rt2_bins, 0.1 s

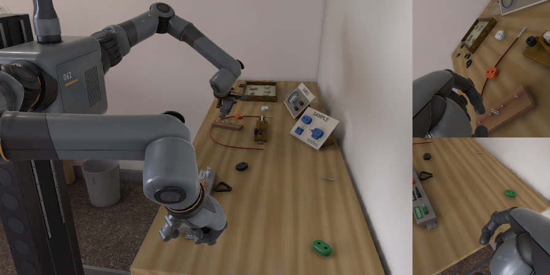R 520 -361 152, -42 15 -90, 73 63 -24, 24, tips 17 19 107, 26 74 109, 6 44 75, -13 40 66. L 437 498 68, -20 15 -97, -7 -99 -14, 6, tips 17 -31 107, 25 -62 109, 6 -44 74, -13 -40 66. Base. Camera 682 -889 592, -21 89 -40, 98 22 -2

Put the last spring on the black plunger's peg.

0 128 128 128 128 128 128 193 128 128 128 128 128 128 128 128 128 128 128 128 128 136 125 128 128 131 239 128 128 128 128 128 128 128 128 128 128 128 128 128 128 128
